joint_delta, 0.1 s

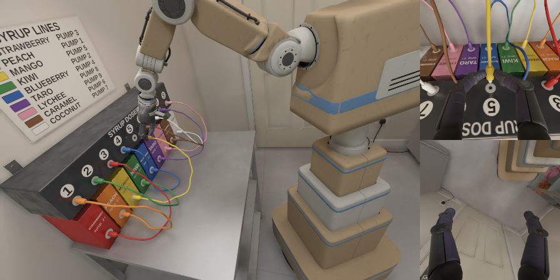R joints -14 138 25 135 -55 32 73, 272 -345 285, 0 0 -100, 0 100 0, 126, tips 0 -74 146, 0 74 147. L joints 1 134 -54 102 -23 11 72, 215 733 240, 18 37 -91, -87 49 2, 10, tips 0 13 146, 0 -13 147. Torso joints 537. Base. Camera -477 569 609, 82 -8 -57, -25 -94 -22

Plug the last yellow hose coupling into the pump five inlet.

L485492513479492503507490t500493498i500511496 B500500500
